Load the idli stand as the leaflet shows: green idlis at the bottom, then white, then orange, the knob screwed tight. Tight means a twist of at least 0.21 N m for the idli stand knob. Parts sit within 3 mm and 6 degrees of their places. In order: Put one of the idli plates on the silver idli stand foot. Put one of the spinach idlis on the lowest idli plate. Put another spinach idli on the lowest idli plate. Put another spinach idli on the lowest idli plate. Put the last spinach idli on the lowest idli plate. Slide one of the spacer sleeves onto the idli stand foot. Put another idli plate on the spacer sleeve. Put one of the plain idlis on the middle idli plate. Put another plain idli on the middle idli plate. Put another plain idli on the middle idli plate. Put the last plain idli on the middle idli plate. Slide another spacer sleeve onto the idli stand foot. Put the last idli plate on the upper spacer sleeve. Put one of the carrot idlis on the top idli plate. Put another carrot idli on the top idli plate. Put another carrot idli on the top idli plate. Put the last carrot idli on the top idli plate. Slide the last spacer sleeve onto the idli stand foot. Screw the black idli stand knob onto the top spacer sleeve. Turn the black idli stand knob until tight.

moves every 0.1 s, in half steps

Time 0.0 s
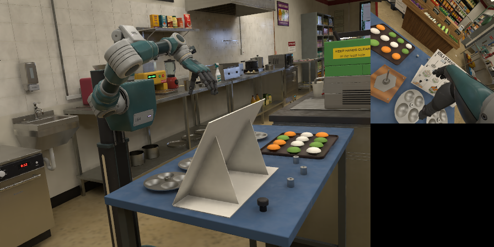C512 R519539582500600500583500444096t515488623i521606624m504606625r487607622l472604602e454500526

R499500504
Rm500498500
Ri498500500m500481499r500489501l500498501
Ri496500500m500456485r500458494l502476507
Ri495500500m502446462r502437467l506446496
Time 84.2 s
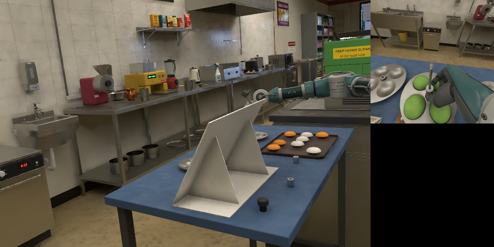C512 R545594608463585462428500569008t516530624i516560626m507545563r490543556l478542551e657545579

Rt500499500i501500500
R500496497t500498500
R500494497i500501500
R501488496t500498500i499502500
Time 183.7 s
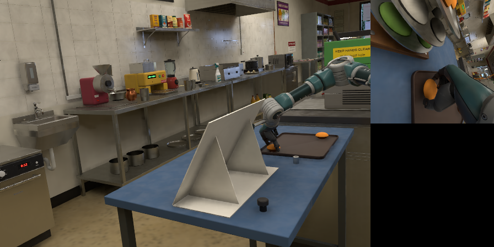C512 R590608598536593510472500596032t515515624i514580626m507543574r491540566l478540559e658530578

Rt500502500i501498500m500500498r500500498l501500499
R500496497m500500497r500500497l501500498
R500486497t500504500i500495500m500500497l500500497
R500474497m500500497r499500497
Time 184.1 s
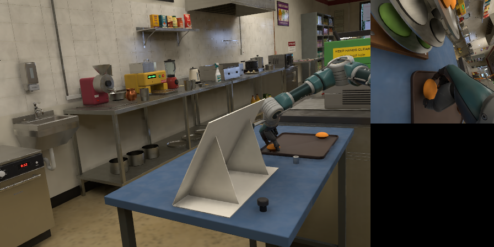C512 R590606598536593510472500596033t515514624i515580626m507543571r491540564l479540557e658530578

R501462498t500505499i500495499m500500497l500500498
R501460498r500501498
R500474497
R500490497
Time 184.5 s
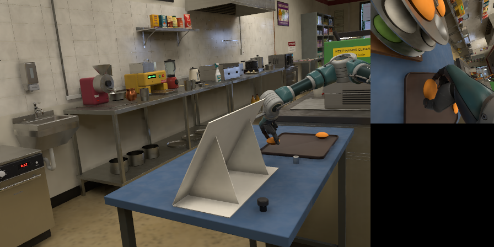C512 R590600598536593510472500596032t515514624i515579625m507543568r490541561l479540555e659527578

hold
hold
R500478497e500486497
R496454499
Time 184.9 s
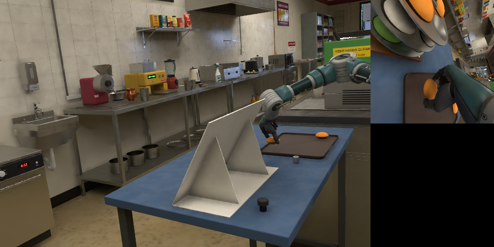C512 R590598598536593510472500596032t515514624i515579625m507543568r490541561l479540555e659526577

R478434503500496500500
R459428511501490498500
R435432518501488498500
R423440522500488500500
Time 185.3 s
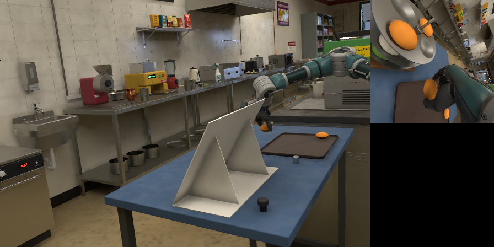C512 R582584601536593512467500594032t515514624i515579625m507543568r490541561l479540555e655521575

R416442524502486501500
R416444524502486501500
R419452523502488501500t501505500
R426464521502492501500
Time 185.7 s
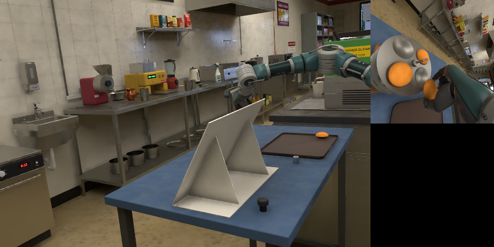C512 R563572607534593515458500591032t515514624i515579625m507543568r490541561l479540555e641518571

R452498513
R479528504
R497536500
R502526497
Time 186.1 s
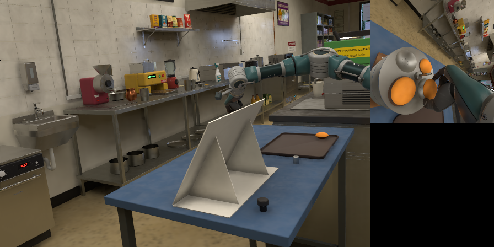C512 R556576609534593516457500590032t516514624i515580625m507543568r490541561l479540555e634520569

R502512497
hold
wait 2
Rt500502500i500498500
Rt499500500i500499500
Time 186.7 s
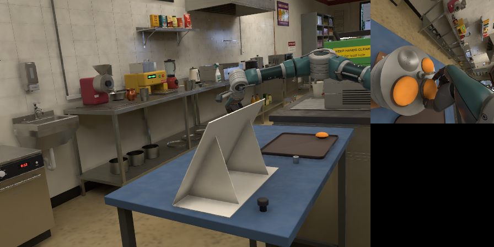C512 R556577609534593517457500590033t516514624i515580625m507543568r490541561l479540555e634521569

R501498496t500499500i500501500
Rt500498500i500502500
Rt500498500i500503500
Rt500497500i500503500
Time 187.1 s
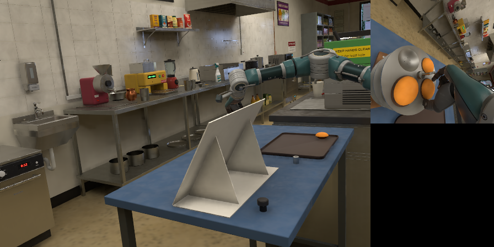C512 R556577609534593516457500590036t515512624i515582625m507543568r490541561l479540555e634521569

Rt500494500i500505500m500500503r500500502l500500502
Rm500500504l500499502
Ri500503500m500500504l501499502
Rm500500503r500500502l500500502
Rl500500502
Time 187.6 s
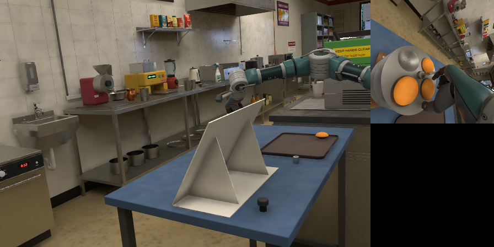C512 R556577609534593517457500590044t515506624i515587625m507543573r490541564l479539558e634521569

Rr500500502
R502486497
R502468497r500499501
R519462502500498500500
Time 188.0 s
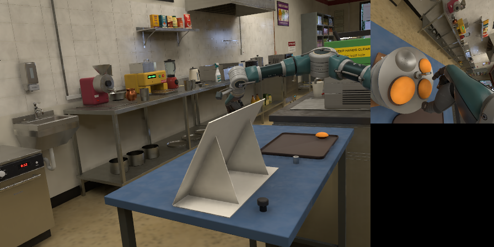C512 R557573609534593517456500590044t515506624i515587625m507543574r490541566l478539559e634520569

R551472509
R583492516500498500500
R597512519500496500500
R599524518500496500500
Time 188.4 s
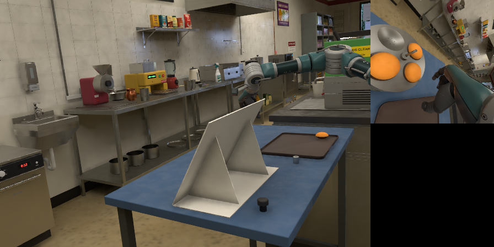C512 R575573613533593518454499589044t515506624i515587625m507543574r490540566l478539559e651518574

R597528519500496500500
R597530519498494499500e597518514
R598530517498494499500
R598530517500494500500
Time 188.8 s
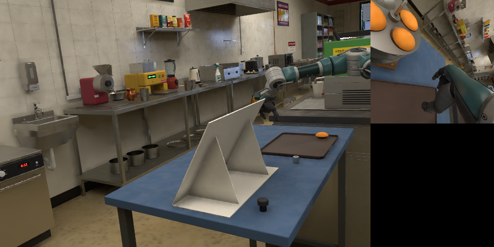C512 R596580618532593519450500587044t515506624i515587625m507543574r490540566l478539559e673523577

R599530518500494500500
R599532518500494500500
R598530520500494500500
R597530519500492500500
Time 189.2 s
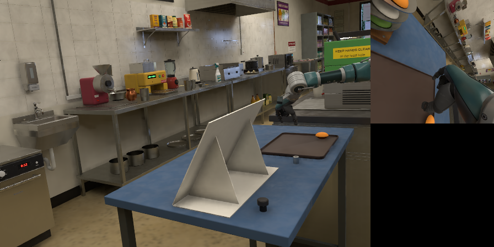C512 R615586622531593520447499585044t515506624i515587625m507543574r490540566l478539559e695532575

R598530517500494497500
R599530518500494497500
R598530520500494500500
R597530519
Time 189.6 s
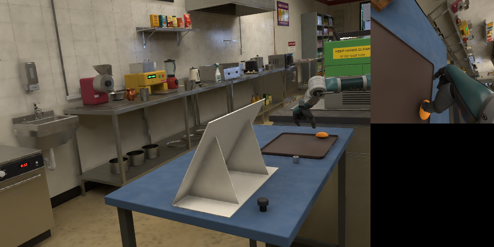C512 R636593627531593522443500582044t515506624i515587625m507543574r490540566l478539559e714543567

R595528517500498500500
R582524515500498500500
R564518512
R541512506
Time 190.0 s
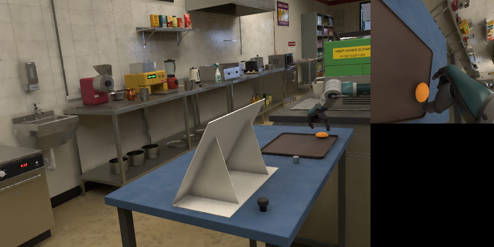C512 R655599631530593522442500581044t515506624i515587625m507543574r490540566l478539559e726551558

R519504502
hold
hold
hold
hold
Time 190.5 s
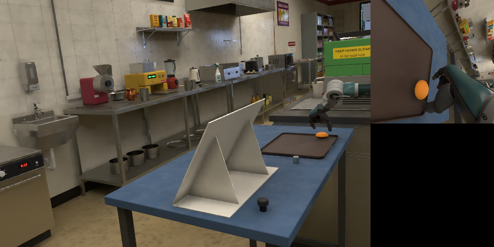C512 R656599631530593522442500581044t515506624i515587625m507543574r490540566l478539559e727551557

R500518497
R500536497
R500538497
R500530497
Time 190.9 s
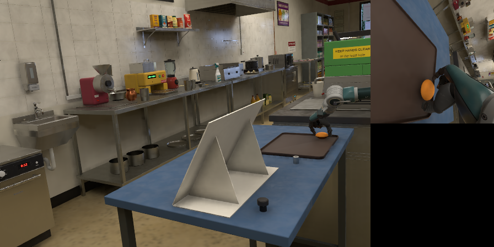C512 R656605631530593522442500581044t515506624i515587625m507543574r490540566l478539559e727551557

R500516497
R500504497
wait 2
Rt499506500i500494500
Rt499511500i500488500
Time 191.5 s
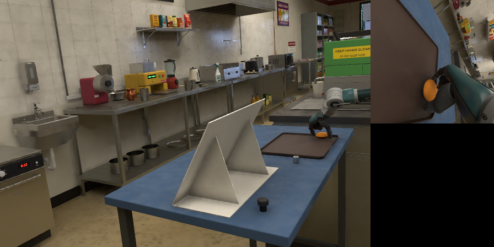C512 R656607631530593522442500581043t515507624i515586625m507543574r490540566l478539559e726550558

Rt500512500i500488500
Rt500510500i500499500
Rt500502500i501497500m500500499
Ri501495500m500500497r500500498l501501498
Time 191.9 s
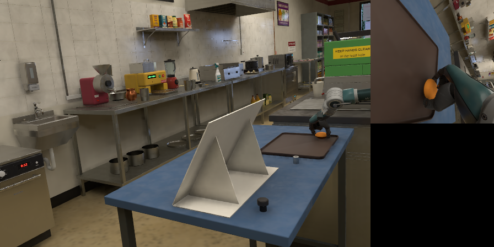C512 R656607631530593522442500581033t515515625i515582625m507543574r490540566l478539559e726550558

R500492497t501499500r500500497
R500478497t500503499i500494499m500500497l501500497
R500466497t500505499m500500497r500500497l500500498
R502460497
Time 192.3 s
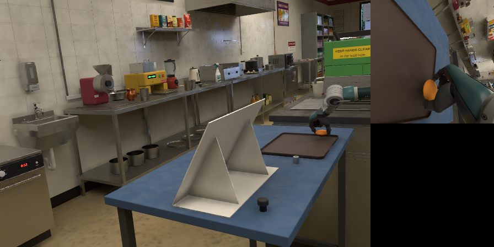C512 R656603631530593522442500581035t515512624i515578625m507543570r491540562l479539556e727550557

R500466497
R500482497
hold
hold
hold
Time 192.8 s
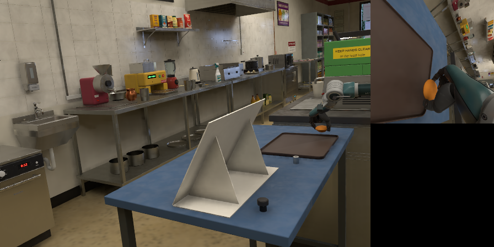C512 R656599631530593522442500581034t515512624i515579625m507543568r491540561l479540556e727550557

hold
R480492493
R456482489
R431474485
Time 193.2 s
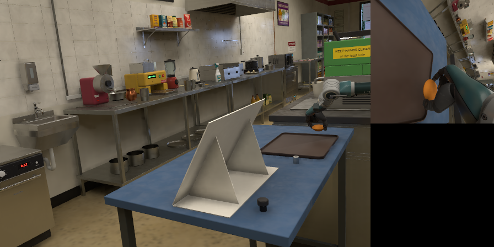C512 R650597630530593522442500581034t515512624i515579625m507543568r491540561l479540556e724549560

R413468481
R403464478
R399462478
R397462476
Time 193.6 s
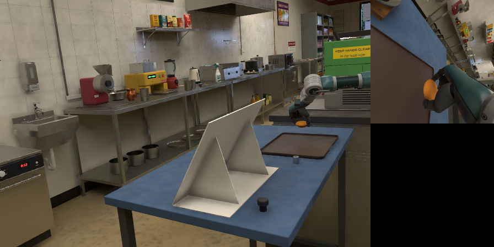C512 R631591626530593522442500581034t515512624i515579625m507543568r491540561l479540556e710541569

R397460476
R399460478
R399462478
R397460476e407456517
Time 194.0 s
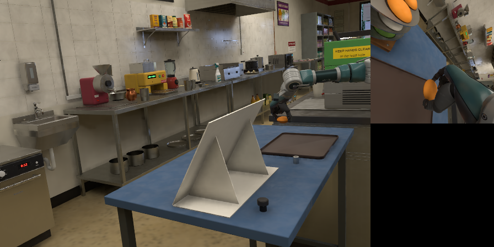C512 R606582622530593522442500581034t515512624i515579625m507543568r491540561l479540556e691533577

R397460476
R397458476
R398462475
R401462474
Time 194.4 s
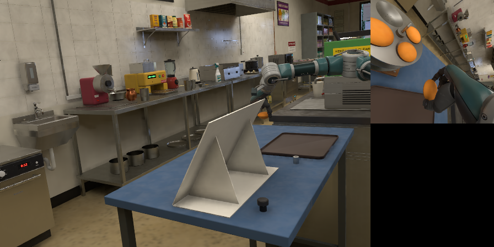C512 R583573617531593522442500581034t515512624i515579625m507543568r491540561l479540556e669525578

R398462475
R400462473
R400460473
R401460472
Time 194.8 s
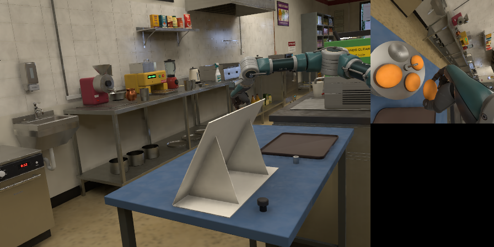C512 R561565612531593521442501581034t515512624i515579625m507543568r491540561l479540556e647520573

R400464469502498501500
R399472468
R399488468
R414524471t499504500i501495500r499501499l500501499
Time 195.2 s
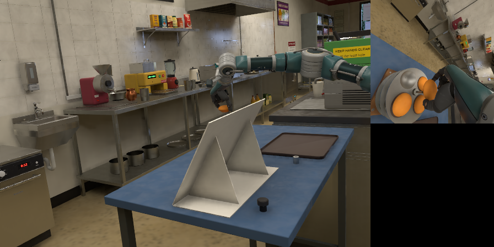C512 R541561606531593522441501581034t515512624i515579625m507543568r491540561l479540556e624519562

R434554477
R466564489
R491556495
R501540498
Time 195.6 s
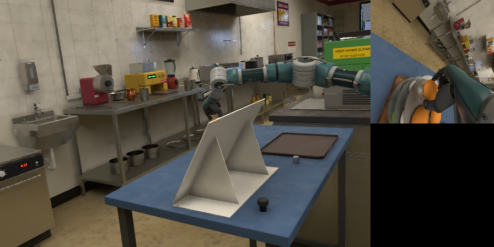C512 R532575604530593522441500581035t514512624i515578625m507543568r490541560l478541555e615526557

R502528497
hold
R501502496
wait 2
Rt500503500i500498500
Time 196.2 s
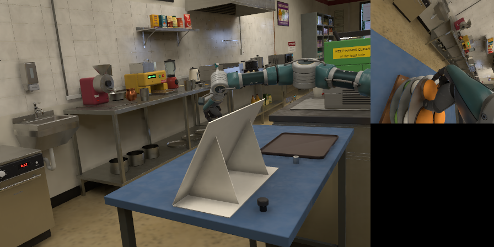C512 R532577604530593522441500581035t514512624i515578625m507543568r490541560l478541555e615528558

Rt501500500i500499500
Rt500499500i500501500
Rt500498500i500502500
Rt499498500i500503500
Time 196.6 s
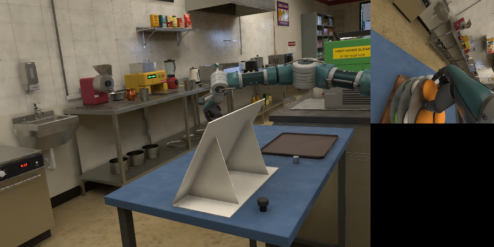C512 R532577604530593522441500581037t515510624i515580625m507543568r490541560l478541555e615528558

Rt500497500i500503500
Rt500496500i500506500m500500502r500500502l500500502
Rm500500504
R502500497i500504500m500500504r500500503
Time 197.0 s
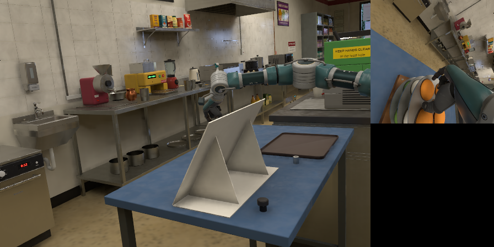C512 R532577604530593522441500581044t514506624i515586625m507543571r490541562l478541556e615528558

Rm500500503l500500502
R502498497r500500502
Rm500500501r500500502
R501484496l501499501
R501466496
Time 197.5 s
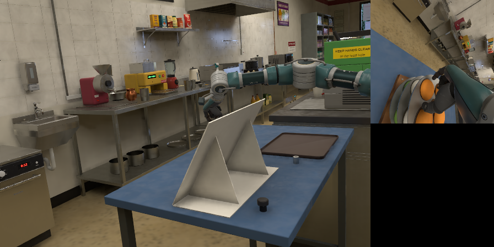C512 R532577604530593522441500581045t515506624i515587625m507543574r490541565l478540558e615527558

R513450487499500502500r500499501
R535442474495496504500l500499501
R559456462490492507500
R578486451486488512500
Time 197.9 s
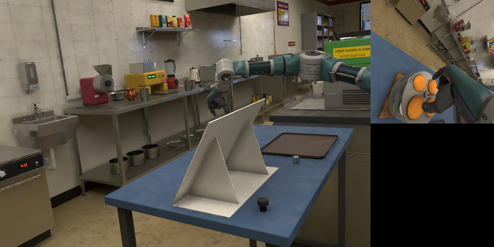C512 R538566599527594520438501579045t515506624i515587625m507543574r490540566l478539559e625520563

R587510443482486514500
R590520438478482516500
R592520437475480519500
R592516439474480518500
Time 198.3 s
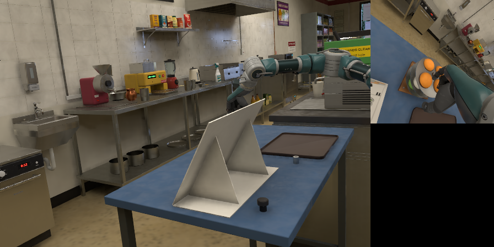C512 R557570587512599508429503570045t515506624i515587625m507543574r490540566l478539560e652523575

R591514441474480518500e626532523
R589516440473480519500e627532512
R588526441473478519500
R584540443473478519500
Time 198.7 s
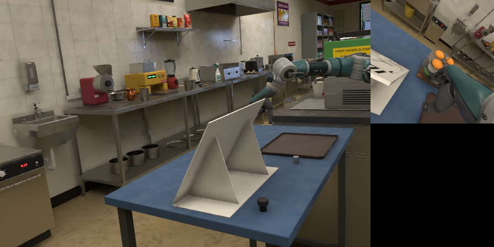C512 R576573574498600491418504557045t515506624i515587625m507543574r490540566l478539560e679530578

R581554447475480519500
R576566450477482517500
R569572452479484514500
R564574456483486512500
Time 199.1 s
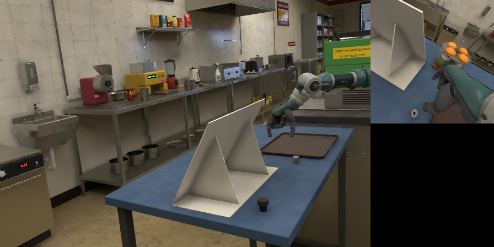C512 R592587563488596474411501545045t515506624i515587625m507543574r490540566l478539560e702540573

R556568460488490509500
R546554467
R530536478
R511516489
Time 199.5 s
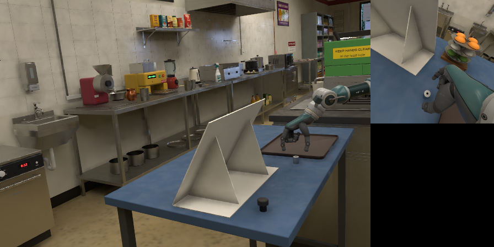C512 R601598556485594468409499541045t515506624i515587625m507543574r490540566l478539560e713543568

hold
R500500497
hold
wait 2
R501500498
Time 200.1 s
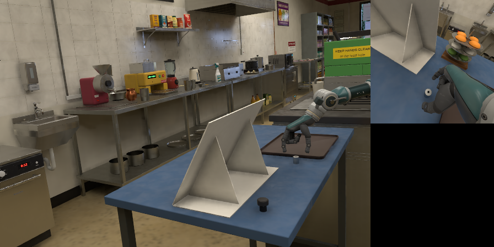C512 R602599555485594468409500541045t515506624i515587625m507543574r490540566l478539560e713543568

hold
hold
hold
R500518497t501505500i500495500
R500534497499500502500t501511500i500489500
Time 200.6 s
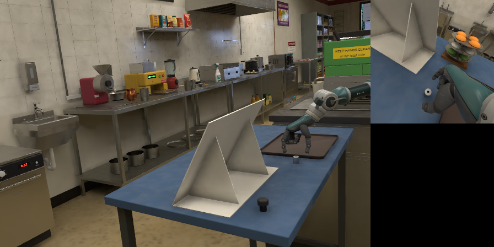C512 R602601556485594468409500541043t515507624i515586625m507543574r490540566l478539560e713543568

R500538497t500512500i500488500
R500530497t500511500i500489500
R501516496t500508500i500495500
Rt500501500i500496500
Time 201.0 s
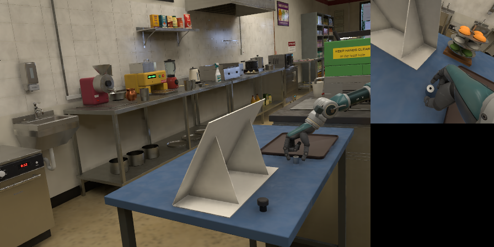C512 R601607556485593467409500541023t515520624i515573625m507543574r490540566l478539560e712544569

Rt500502500
Ri500496500
Rt500501500i500498500
Rt500506500i500493500
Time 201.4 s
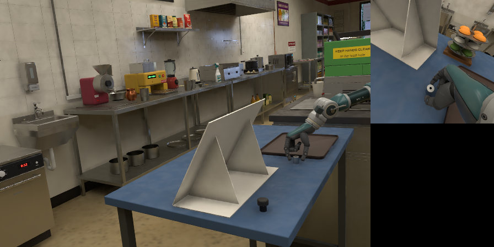C512 R602607556485593467409499541020t515522624i515569626m507543574r490540566l478539560e712544569

Rt500511500i501488500
Rt500511500i501491500
Rt500509500i501494500
Rt500502499i500495498
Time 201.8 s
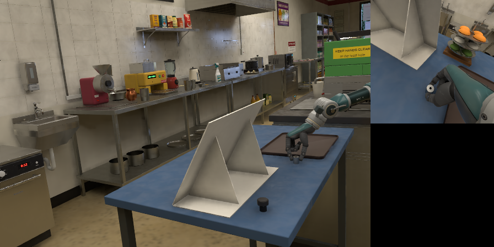C512 R602607556485593467409499541008t515530625i516562627m507543574r490540566l478539560e712544569

Rt501505497i501490496m500500498r500501498l501501498
Rt501509496i502487495m500500497r500500497
R500498497t502511497i502490497m500500497r500500497l501501497
R500484497t502513497m500500497r500500497
